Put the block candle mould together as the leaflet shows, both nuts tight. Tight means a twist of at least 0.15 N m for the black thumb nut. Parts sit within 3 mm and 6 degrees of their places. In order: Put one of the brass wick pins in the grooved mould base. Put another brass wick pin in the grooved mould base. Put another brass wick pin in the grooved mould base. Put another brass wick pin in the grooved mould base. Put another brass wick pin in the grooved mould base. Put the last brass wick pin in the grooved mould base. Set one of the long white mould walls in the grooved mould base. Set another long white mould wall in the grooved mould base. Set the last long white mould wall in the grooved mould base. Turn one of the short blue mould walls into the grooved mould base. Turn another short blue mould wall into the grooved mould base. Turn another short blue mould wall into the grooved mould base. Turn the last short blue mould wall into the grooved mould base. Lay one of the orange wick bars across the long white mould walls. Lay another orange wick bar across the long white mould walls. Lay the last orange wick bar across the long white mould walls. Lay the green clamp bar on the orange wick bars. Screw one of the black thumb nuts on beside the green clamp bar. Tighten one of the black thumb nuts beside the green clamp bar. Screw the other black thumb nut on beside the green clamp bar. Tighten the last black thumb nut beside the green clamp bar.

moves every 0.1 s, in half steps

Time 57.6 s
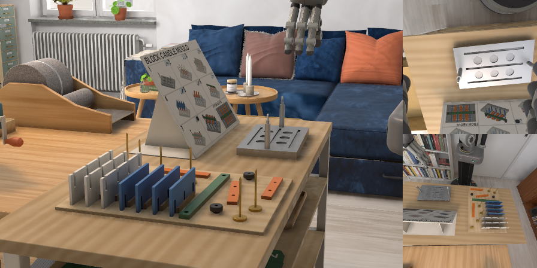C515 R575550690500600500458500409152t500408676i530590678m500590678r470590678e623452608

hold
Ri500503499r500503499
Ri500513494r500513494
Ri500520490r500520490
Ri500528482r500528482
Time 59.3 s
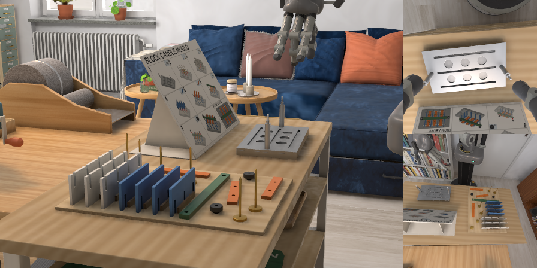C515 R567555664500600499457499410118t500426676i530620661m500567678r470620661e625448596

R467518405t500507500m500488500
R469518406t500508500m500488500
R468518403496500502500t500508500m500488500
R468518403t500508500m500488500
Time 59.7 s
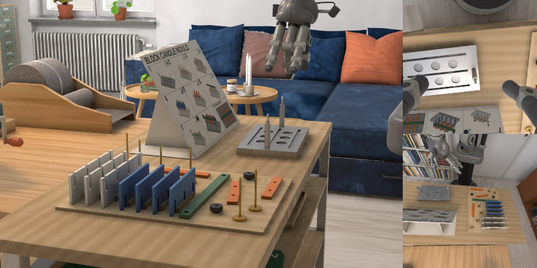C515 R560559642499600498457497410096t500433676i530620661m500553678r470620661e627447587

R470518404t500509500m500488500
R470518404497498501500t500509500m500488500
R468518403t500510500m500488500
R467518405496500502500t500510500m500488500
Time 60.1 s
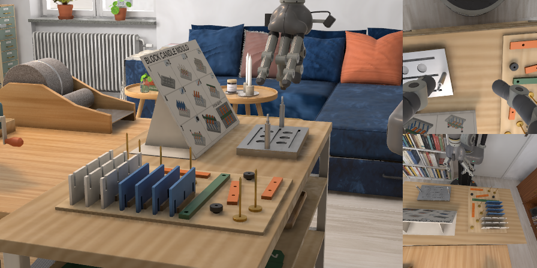C515 R553564621499600497458497410072t500443676i530620661m500539678r470620661e629447581

R467518405t500510500m500488500
R469518406497500501500t500511500m500488500
R469518406496500502500t500511500m500488500
R468518403t500512500m500488500
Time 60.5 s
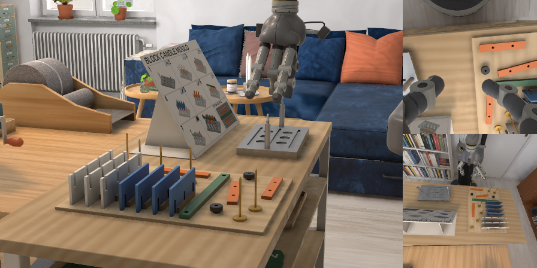C515 R546567602498600496457495410050t500453676i530620661m500526678r470620661e628447579

R468518403t500512500m500495500
R468520403496498500500t500513500m500495500
R467520405495498501500t500513500m500497500
R469518406496500502500t500513499
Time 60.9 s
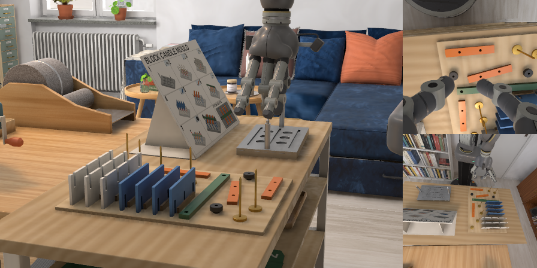C515 R538572578497600494458493410026t500469676i530620661m500519678r470620661e623447582

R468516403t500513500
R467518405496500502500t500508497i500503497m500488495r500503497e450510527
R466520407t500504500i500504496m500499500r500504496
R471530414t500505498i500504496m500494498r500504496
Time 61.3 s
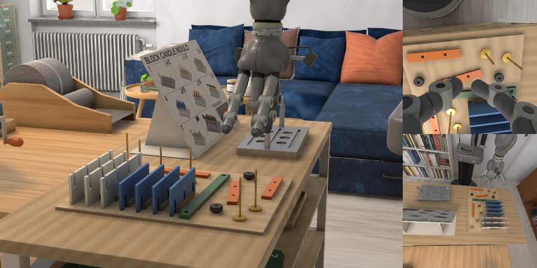C515 R531576557497600493457492410011t500478675i530619662m500513676r470619662e612450588

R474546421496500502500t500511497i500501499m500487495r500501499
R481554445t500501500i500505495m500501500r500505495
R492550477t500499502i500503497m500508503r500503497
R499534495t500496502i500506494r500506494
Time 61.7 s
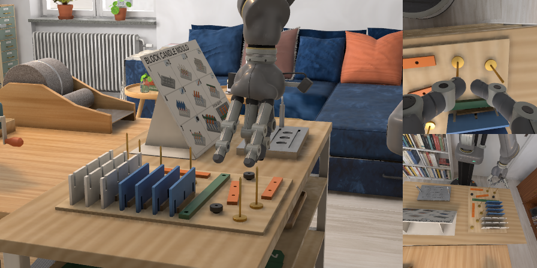C515 R528587547496600492457491410008t500482675i530618663m500513677r470618663e597455590

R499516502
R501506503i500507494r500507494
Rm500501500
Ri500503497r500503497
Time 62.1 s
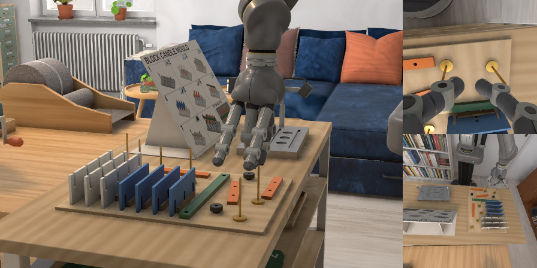C515 R528589547496600491457490410014t500480676i530623659m500517678r470623659e596455590

Ri500503497r500503497
hold
R502500513i500505496r500505496
R505500531500498500500
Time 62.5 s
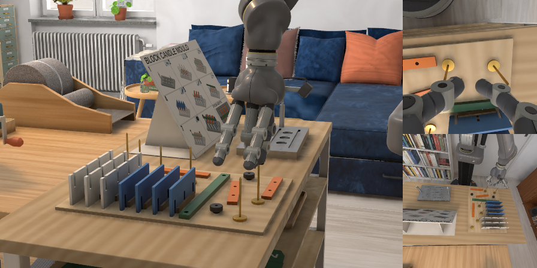C515 R528589549496600491457490410014t500480676i530623659m500518678r470623659e596455591

R509504544
R510512547i500501499r500501499
R506522533
R504530514
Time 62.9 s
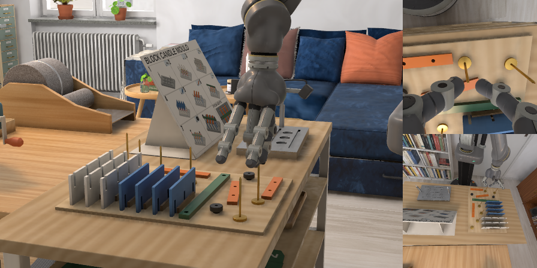C515 R530592557496600491458490410014t500480676i530625657m500518678r470625657e598455593

R502528501
R500520500
R500510500
R500504500
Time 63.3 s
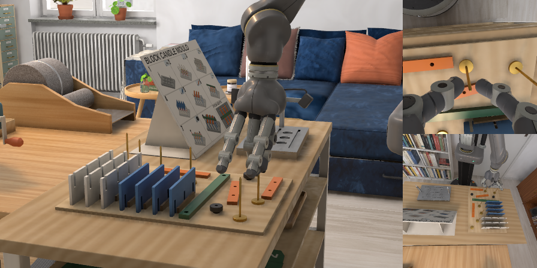C515 R530596557496600491458490410014t500480676i530625657m500518678r470625657e594456594

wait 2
Rm500499500
Rt500505500m500495500
hold
Rm500495500
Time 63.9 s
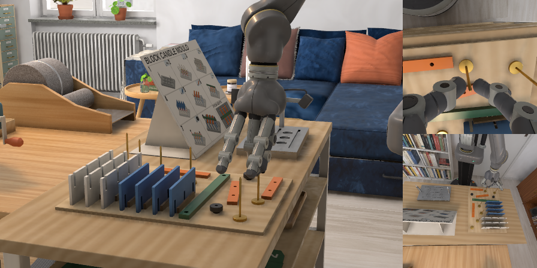C515 R530596557496600491458490410006t500484676i530625657m500514678r470625657e594456594

Rt500505500m500495500
Rt500505500m500495500
Rm500495500
R502488504t500502499i500499501m500495498r500499501
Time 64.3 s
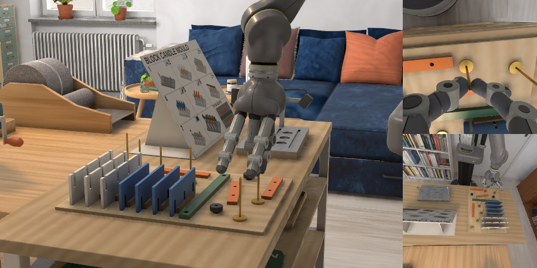C515 R530596557496600491458490410001t500487676i530625657m500511679r470625657e594456594

R505470507t500506497i500495504m500488494r500495504
R515462530t500510495i500493506m500482491r500493506
R529468563i500493506r500493506
R538480586t500512495i500492506m500483492r500492506
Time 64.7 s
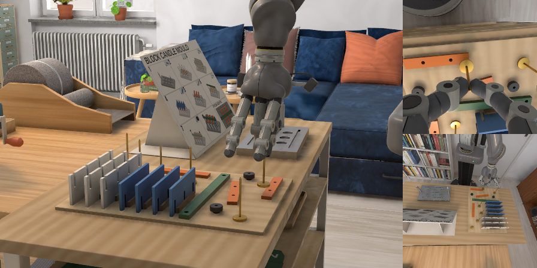C515 R533589564496600491458490410000t500487676i530619662m500509678r470619662e604452594

R542490596i500492506r500492506
R540494599i500492506r500492506
R539494601501502498500i500492505r500492505
R536494601i500492505r500492505
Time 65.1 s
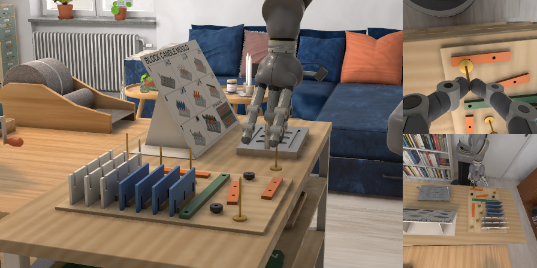C515 R543587589495599491457490410000t500488675i530608670m500509678r470608670e616449592

R533494604i500493504
R530494605500500500500i500493504r500493504
R527494605
R523494605i500495503
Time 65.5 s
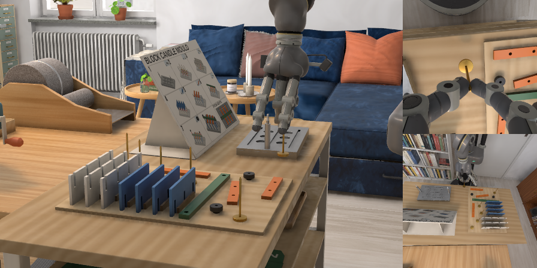C515 R550586612495599490458489410000t500488675i530601674m500509678r470601674e620449594

R520494606
R517494607501502498500r500498501
R515494607
R512494608
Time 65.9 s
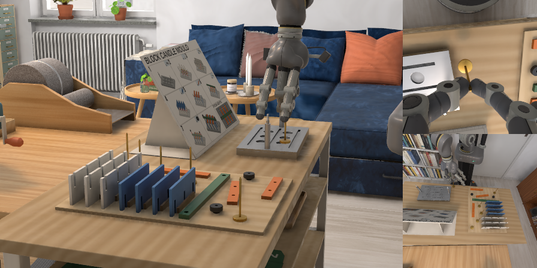C515 R553585636496599490457489410000t500488675i530599675m500509678r470599675e620450603

R508494606
R506500602e500520560
R504508597e498522564
R501520570502502501500
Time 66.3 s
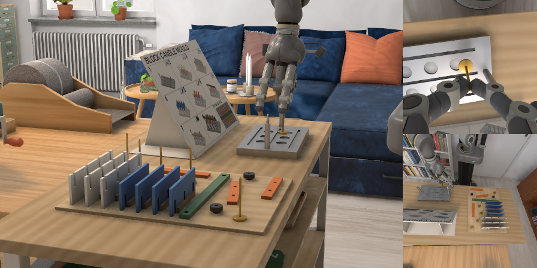C515 R555586659496599490457489411000t500488675i530598675m500509678r470599675e619455616

R499534534
R499530509
R499516502
R500506500
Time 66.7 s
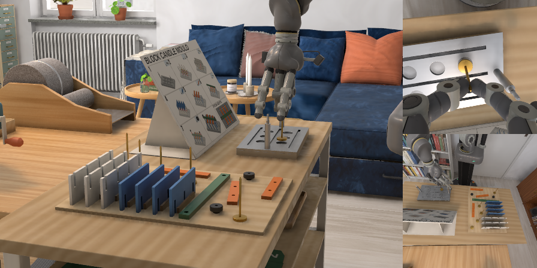C515 R555591661495599490456489411000t500488675i530598675m500509678r470599675e618458622

hold
hold
hold
R500502500
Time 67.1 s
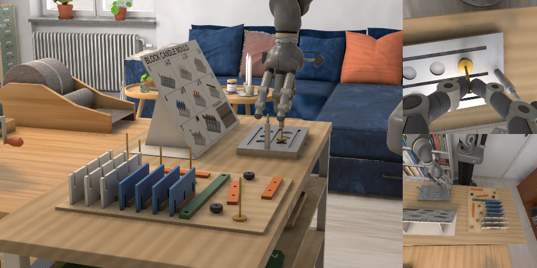C515 R555591661495599491456489411000t500488675i530598675m500509678r470599675e618458622

R500506500
R500510500497500501500
R500512500
R500510500
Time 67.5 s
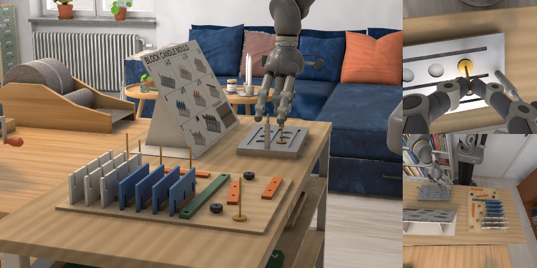C515 R555593661495599489456488411000t500488675i530598675m500509678r470599675e617459624

R501508498
hold
R500502500
hold
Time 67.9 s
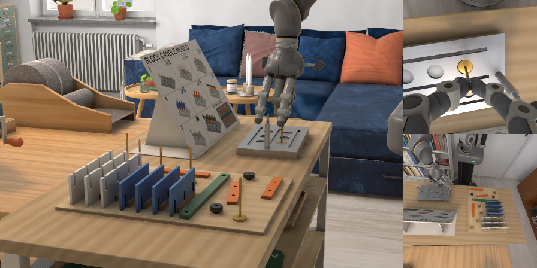C515 R555594661495599489456488411000t500488675i530598675m500509678r470599675e617459625

hold
Rt500508496m500487494r500499500
Rt500503499m500495498
Rt500499500m500501500r500501500
Rt500498500m500502500r500501500
Rt500497500m500503500
Rt500496500m500504500
Rt500494500i500513492m500506500r500512492
Rt500496500i500519488r500519488
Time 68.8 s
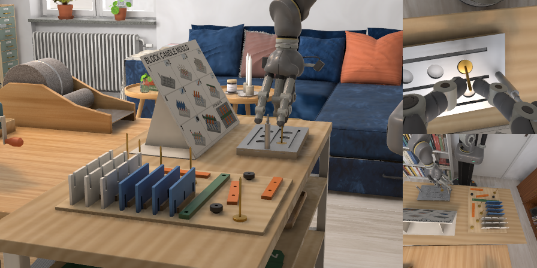C515 R555594661495599489456488411008t500483676i530600674m500515678r470601674e617459625

Ri500519487m500503500r500520487
Ri500512491r500514489
R500496500i500509492r500507494
R500478500r500505496
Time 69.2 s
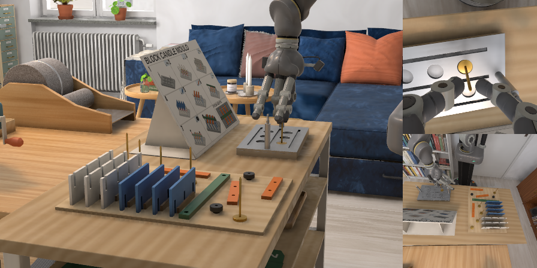C515 R555594661495599489456488411014t500481676i530620661m500518678r470619662e617459625

R497456498i500505496
R489442487r500505496
R477440471
R456458447501504498500
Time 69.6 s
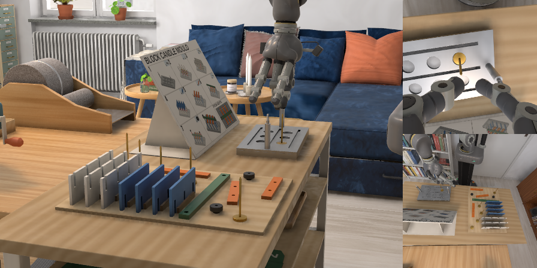C515 R553584659495599490456488411014t500481676i530625657m500518678r470624658e619455617

R441480429r500501498
R435494421500504500500
R435500421500506500500r500503497
R437502420500506500500
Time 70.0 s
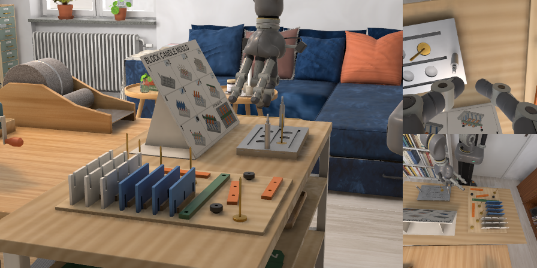C515 R540580643495599491453490412014t500481676i530625657m500518678r470620661e614454612

R435502421500504500500
R435500421500504500500
R435500421499504502500r500505496
R435502421499504502500
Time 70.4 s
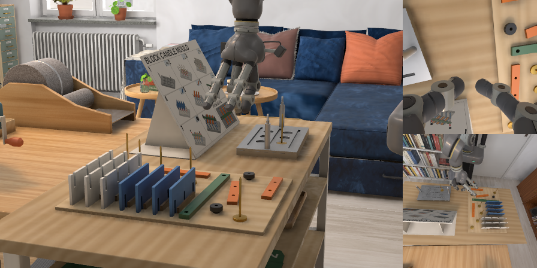C515 R526580626495600491450490414014t500481676i530625657m500518678r470622660e606456610

R436502422500506500500r500503497
R435500421r500500499
R435500421499504502500r500499501
R436502422499506502500
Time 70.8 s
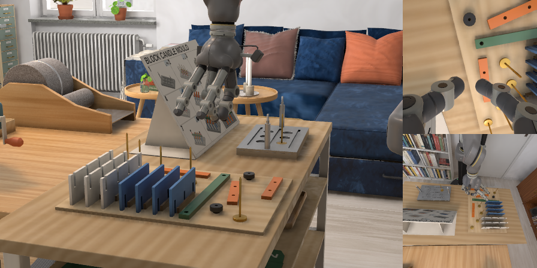C515 R509581606495600492446490416014t500481676i530625657m500518678r470624657e596459608

R436502422
R440510428502504501500
R450520439
R469530462499502502500
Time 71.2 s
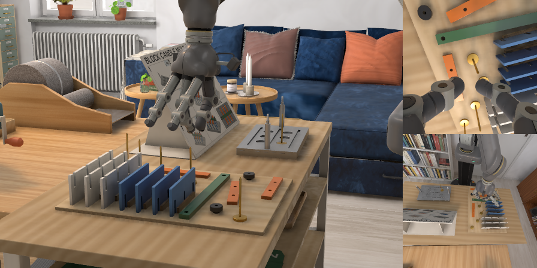C515 R496583590496600493443491418014t500481676i530625657m500518678r470624657e584464605

R487534486
R499524497
R500512500
hold
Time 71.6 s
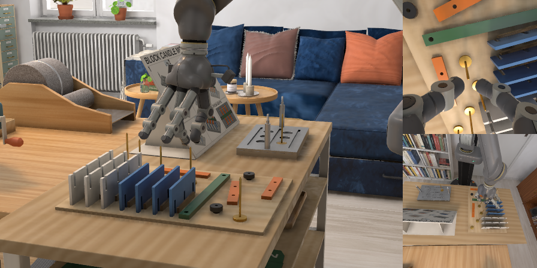C515 R494589588495600492443491419014t500481676i530625657m500518678r470624657e581467605

hold
hold
hold
R500512500
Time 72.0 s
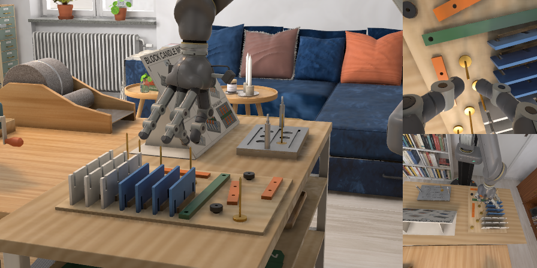C515 R494589588495600492443490419014t500481676i530625657m500518678r470624657e581467605

R503524499
R503530499
R500528500
R500520500
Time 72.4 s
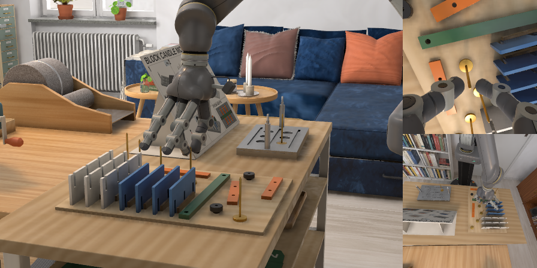C515 R495595588495600492443491419014t500481676i530625657m500518678r470624657e578469606

R500512500
hold
hold
hold
Rt500505500m500494500
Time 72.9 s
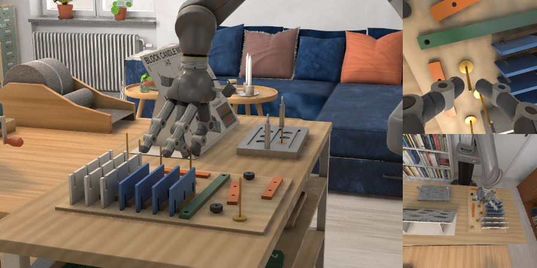C515 R495596588495600492443490419014t500481676i530625657m500518678r470624657e577469606

hold
Rm500494500
Rt500505500m500494499
Rt500505500m500494499
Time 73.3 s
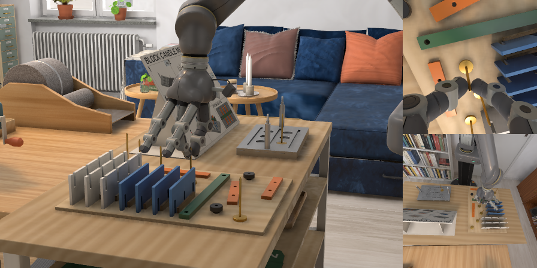C515 R495596588495600492443490419002t500486676i530625657m500511678r470624657e577469606

Rt500502500m500499500
Rt500503498i500499501m500493497r500499501
Rt500507496i500495504m500486493r500495505
Rt500510495i500491507m500481491r500493506
Ri500492507m500483492r500491507
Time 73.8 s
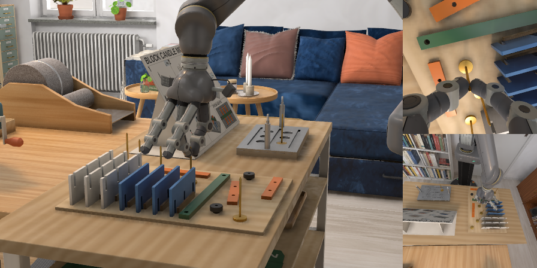C515 R495596588495600492443490419000t500487675i530622660m500510678r470622659e577469606

R501490503t500510496i500492506r500491507
R503472506i500492506r500494505
R515462522i500492506r500497502
R532466548i500492505
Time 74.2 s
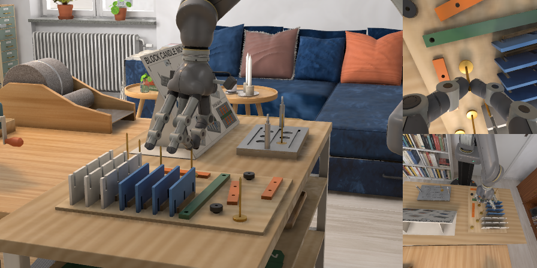C515 R496591590494600492443490419000t500487675i530611668m500509678r470609669e581467606

R543476573r500498501
R551486584i500497502r500497502e550482529
R553492588500502500500i500496502r500496502
R555494589
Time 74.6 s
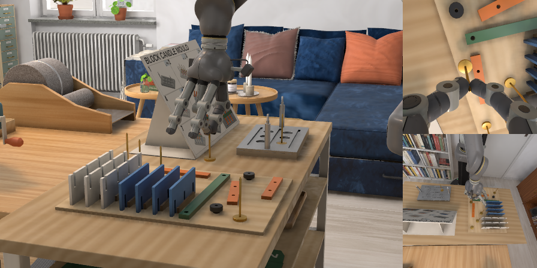C515 R505588605494600492443490419000t500487675i530606671m500509678r470607671e592462611

R555494589
R553494588i500497501r500496502
R553494588i500496502r500495503
R553492588
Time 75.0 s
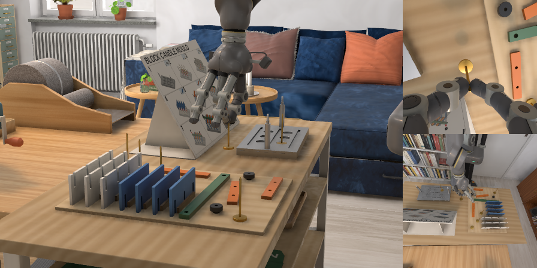C515 R519586627494599492442490419000t500487675i530600674m500509678r470602673e601459615

R554492586498502499500i500496502r500496502
R554494586r500499500
R553494588
R553494588i500498500r500499500
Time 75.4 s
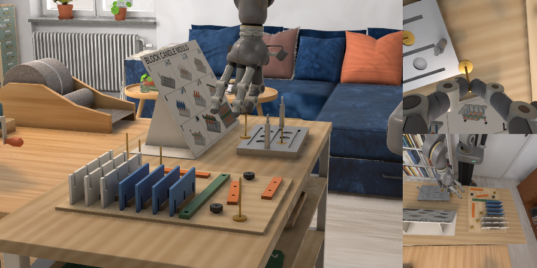C515 R531585647494599491442489419000t500487675i530596676m500509678r470599675e609459620

R551498584r500497501
R548508578
R534520557
R518532529
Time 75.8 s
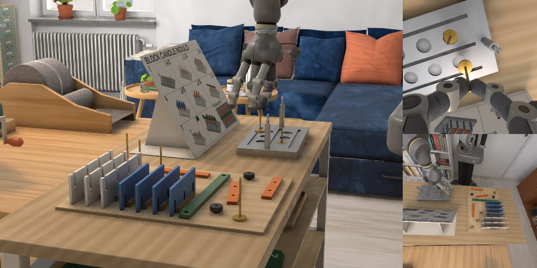C515 R541586663494599491442489419000t500487675i530594676m500509678r470596676e613461625

R506530510
R499518502
R500506500
hold
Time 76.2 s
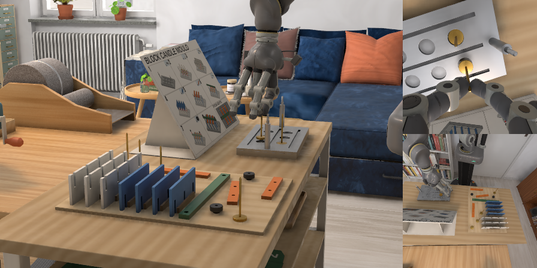C515 R542591665494599491442489419000t500487675i530595676m500509678r470596676e612462628

hold
hold
R498504499
R498510499503500499500
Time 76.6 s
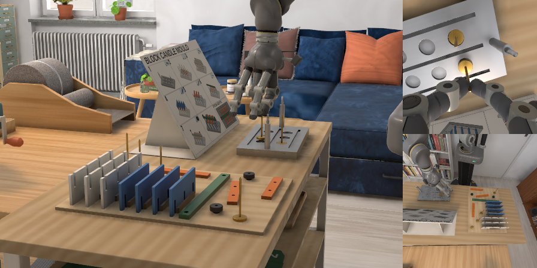C515 R542591665494599491442489420000t500487675i530595676m500509678r470596676e611462628

R498512499
R498512499
R500510500
R502510501
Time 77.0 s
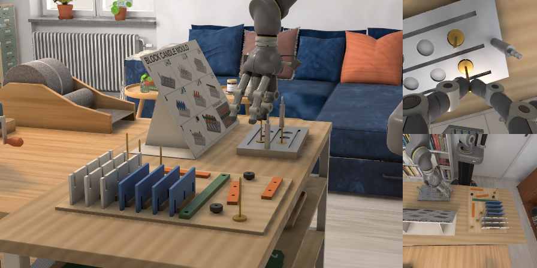C515 R541594665494600492442491419000t500487675i530595676m500509678r470596676e610463628

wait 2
Rt500508497m500488495r500499500
Rt500503499m500496499
Rt500499500m500501500r500501500
Rt500498500m500502500r500501500
Rt500496500m500503500
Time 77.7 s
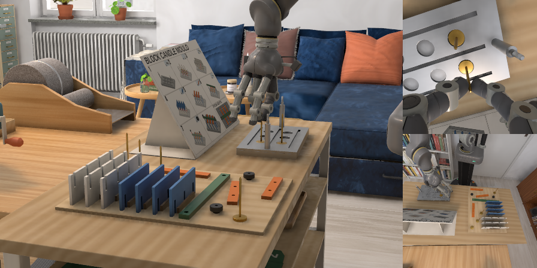C515 R541594665494600492442491419002t500486675i530595676m500511678r470596676e610463629

Rt500495500m500504500
Rt500495500i500514493m500505500r500514492
Rt500497500i500520489r500517490
Rm500503500r500516490
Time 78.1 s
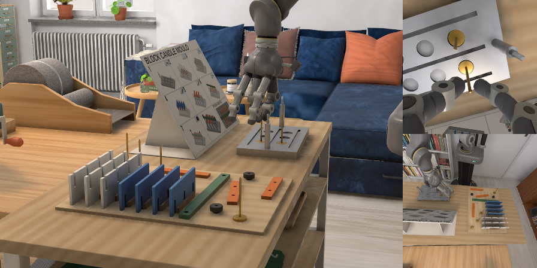C515 R541595665494600492442491419011t500481675i530605671m500516678r470606670e610463629

Ri500515490r500515490
R500496500i500512491r500512492
R500478500i500509493r500510492
R498456496i500505495
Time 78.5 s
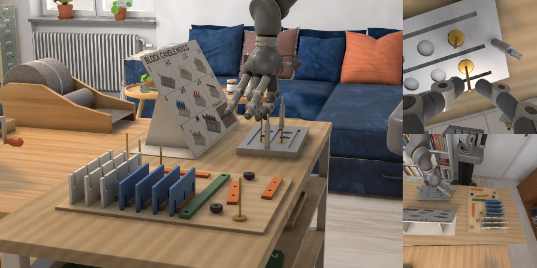C515 R541593665494600493442491419013t500481675i530622660m500517678r470622660e611462628

R483448486r500504497
R465454473i500502498r500504496
R442472456r500503497
R424488443
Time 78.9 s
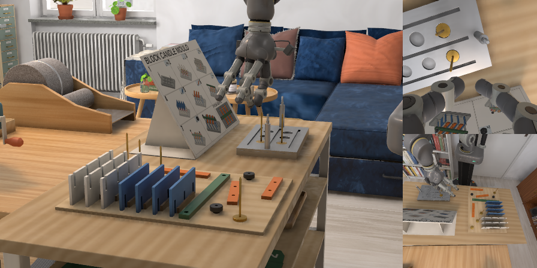C515 R536583660494600493441491419013t500481675i530624657m500517678r470624657e610460623

R418496434
R418498434
R418498434
R417498436
